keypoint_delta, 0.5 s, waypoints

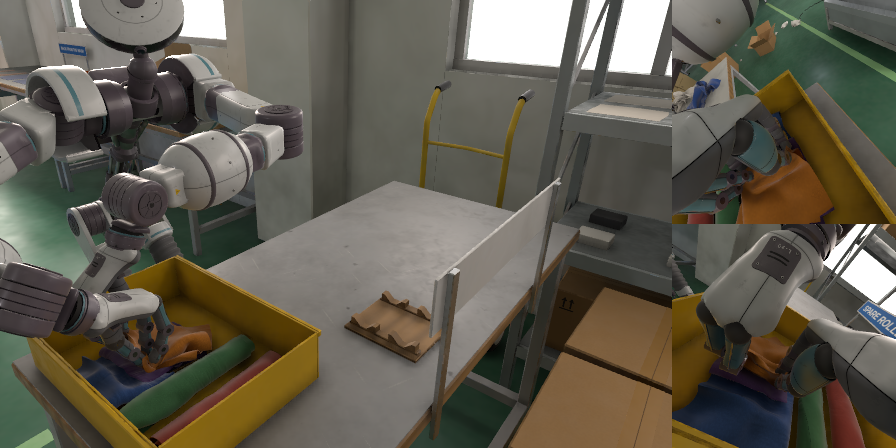R -328 557 670, 8 98 16, 61 -17 77, 0, tips 22 45 154, 30 64 155, 6 63 155. L -404 557 732, 14 98 11, 61 -18 77, 0, tips 21 -48 152, 28 -67 153, 6 -65 156. Base. Camera 1465, 0 42 91, 100 -1 0

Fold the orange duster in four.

R532453539499499499499499499t503532487i499478490m501490495 L530453539501501501501501501t504475489i501515494m501512494 B500500500
